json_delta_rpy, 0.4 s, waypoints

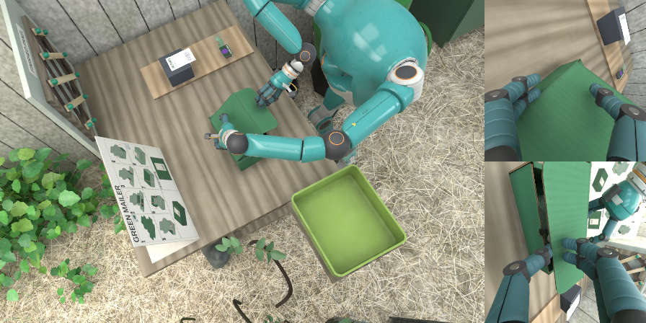R 462 -36 169, 79 -3 -62, 62 -1 79, 8, tips 0 -22 148, 12 3 143, -12 3 143. L 635 -62 117, -1 -71 -71, -56 -58 59, 71, tips 0 45 146, 12 -43 147, -12 -45 146. Base. Camera 789 568 1254, -12 -38 -92, -84 53 -11

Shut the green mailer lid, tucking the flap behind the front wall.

{"right": {"position": {"x": 17.8, "y": -1.8, "z": -36.0}, "rotation": {"roll": -0.1, "pitch": 6.3, "yaw": -0.2}, "grip": 0.02, "thumb": {"thumb_x": 0.0, "thumb_y": 11.4, "thumb_z": -4.2}, "index": {"index_x": 0.0, "index_y": 4.5, "index_z": 2.7}, "middle": {"middle_x": 0.0, "middle_y": 4.5, "middle_z": 2.8}}, "left": {"position": {"x": -4.4, "y": 0.5, "z": -6.0}, "rotation": {"roll": 0.4, "pitch": -0.2, "yaw": -2.1}, "grip": 0.54, "thumb": {"thumb_x": 0.0, "thumb_y": 0.3, "thumb_z": 0.0}, "middle": {"middle_x": 0.0, "middle_y": 8.6, "middle_z": -0.2}}, "base": {"forward": 0.1, "left": 0.3, "turn_left": 0.0}}
